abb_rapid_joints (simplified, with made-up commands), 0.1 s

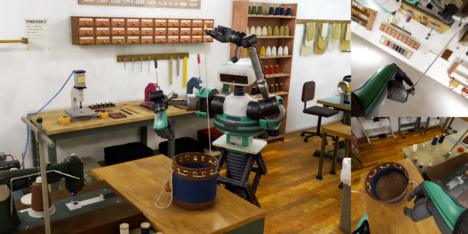R joints 96 44 -72 83 101 -84 32, 527 -133 1141, -43 29 -85, 89 31 -34, 8, tips 15 31 124, 15 63 125, 6 43 74, -10 41 66, -22 39 60. L joints 108 13 -24 71 125 -65 -126, 382 -36 1655, 40 -85 35, 85 48 19, 0, tips 16 -37 124, 16 -55 126, 6 -45 63, -10 -43 56, -22 -42 51. Torso joints 298. Base. Camera 2010 835 1708, -81 -52 -25, -54 84 2
T_ROB_R: MoveAbsJ [95.5,44.4,-72.4,82.9,100.9,-84.2,32.2], v10, fine, tool0;
T_ROB_R: g_MoveTo 7.6;
T_ROB_R: Set_thumb [15.1,30.6,124.2];
T_ROB_R: Set_index [15.2,63.1,125.3];
T_ROB_R: Set_middle [6.3,43.5,74.2];
T_ROB_R: Set_ring [-10.2,40.7,66.2];
T_ROB_R: Set_little [-21.5,39.4,59.9];
T_ROB_L: MoveAbsJ [108.4,12.7,-24.0,71.2,124.6,-65.5,-126.0], v10, fine, tool0;
T_ROB_L: g_MoveTo 0.0;
T_ROB_L: Set_thumb [15.6,-36.8,123.7];
T_ROB_L: Set_index [16.4,-55.0,125.8];
T_ROB_L: Set_middle [6.3,-45.1,63.1];
T_ROB_L: Set_ring [-10.1,-43.0,56.3];
T_ROB_L: Set_little [-22.1,-41.8,51.3];
Set_torso [297.8];
Set_base [0.0,0.0,0.0];

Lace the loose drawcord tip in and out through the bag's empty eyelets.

T_ROB_R: MoveAbsJ [95.4,44.3,-72.4,82.6,100.9,-84.1,32.1], v20, fine, tool0;
T_ROB_R: Set_thumb [14.9,30.4,124.3];
T_ROB_R: Set_index [15.1,62.8,125.2];
T_ROB_R: Set_middle [6.3,43.6,74.1];
T_ROB_R: Set_ring [-10.3,40.7,65.7];
T_ROB_R: Set_little [-21.3,39.5,59.9];
T_ROB_L: MoveAbsJ [115.6,12.2,-26.7,66.1,121.5,-62.8,-123.6], v300, fine, tool0;
T_ROB_L: Set_thumb [16.7,-45.6,120.9];
T_ROB_L: Set_index [17.9,-45.5,122.2];
T_ROB_L: Set_middle [6.3,-45.2,63.1];
T_ROB_L: Set_ring [-10.2,-43.2,56.0];
T_ROB_L: Set_little [-21.5,-41.4,51.8];
